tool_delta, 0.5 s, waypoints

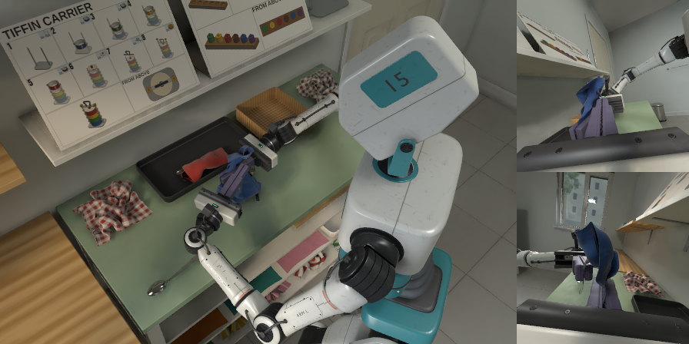R -99 1010 898, -73 9 -67, -68 -2 74, 3. L -40 979 904, 48 -18 86, 87 6 -48, 2. Base. Camera 1942, 0 74 67, 100 0 0

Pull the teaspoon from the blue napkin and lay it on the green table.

R494502504500500500497 L501500501500500500498 B500500500
